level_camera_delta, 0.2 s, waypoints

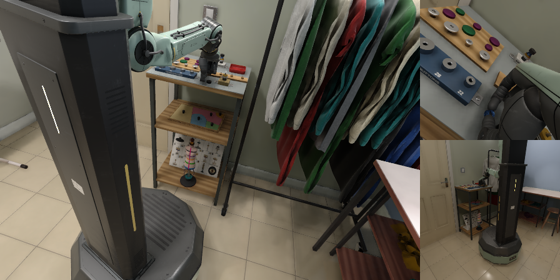R 23 389 966, 0 100 -2, 18 2 98, 4, tips 23 39 129, 24 69 131, 8 54 76, -13 51 68. Base. Camera 1209, 8 60 80, 99 -13 0

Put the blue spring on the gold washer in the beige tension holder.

R500497500500500500497t501508497i501493497m500500500r500500500
